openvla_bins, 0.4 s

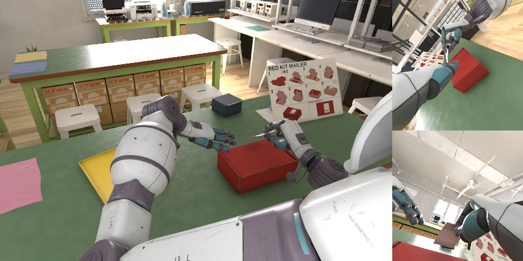R 255 11 950, -42 -2 91, -5 -100 -4, 0, tips 21 52 152, 25 67 154, 9 56 79. L 15 85 939, -1 69 72, -92 28 -28, 35, tips 73 -128 91, 38 -177 119, 6 -189 126. Base. Camera 685, -1 -85 -53

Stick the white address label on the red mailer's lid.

125 129 129 128 128 128 0 128 128 128 128 128 128 128 128 128 128 128 128 128 128 128 74 128 128 128 128 128 128 128 128 128 128 128 128
